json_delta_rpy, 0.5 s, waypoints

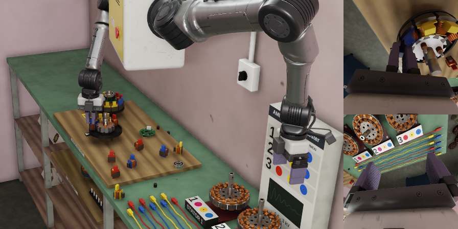R 301 -447 1135, 0 0 -100, 0 -100 0, 94. L -121 434 906, 0 0 -100, 96 -28 0, 11. Base. Camera -350 -1648 1893, 24 88 -42, 97 -24 4

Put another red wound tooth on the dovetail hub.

{"right": {"position": {"x": -0.1, "y": 0.0, "z": -0.1}}, "left": {"position": {"x": 3.0, "y": -1.3, "z": 39.6}, "rotation": {"roll": 0.0, "pitch": -0.1, "yaw": -1.0}, "grip": 0.15}}
